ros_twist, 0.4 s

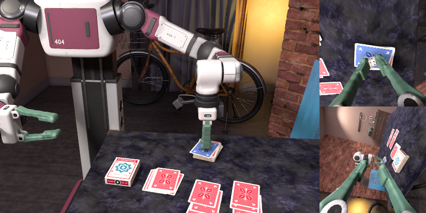R 514 80 150, -2 100 -1, -3 -1 -100, 26. L 361 460 38, -1 4 -100, -100 0 1, 15. Camera 1128 398 481, -91 -9 -40, -9 100 0

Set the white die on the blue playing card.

right_twist: {linear: {x: 0.000, y: 0.000, z: 0.000}, angular: {x: 0.00, y: 0.00, z: 0.00}}
right_gripper: {position: 0.026}
left_twist: {linear: {x: 0.001, y: 0.000, z: -0.009}, angular: {x: 0.00, y: 0.00, z: 0.00}}
left_gripper: {position: 0.032}
